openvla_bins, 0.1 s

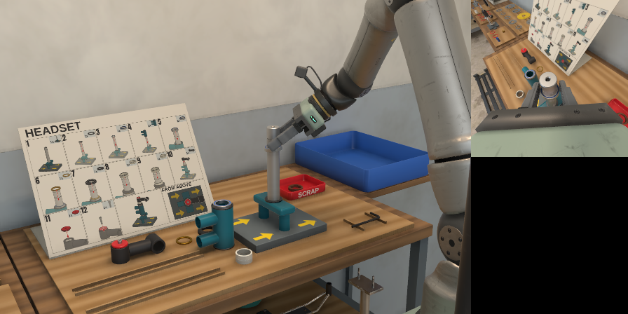R 86 -34 1249, -77 59 24, 6 -31 95, 40. Camera 581, -3 -95 -30

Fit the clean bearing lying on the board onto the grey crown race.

128 139 131 128 128 128 68
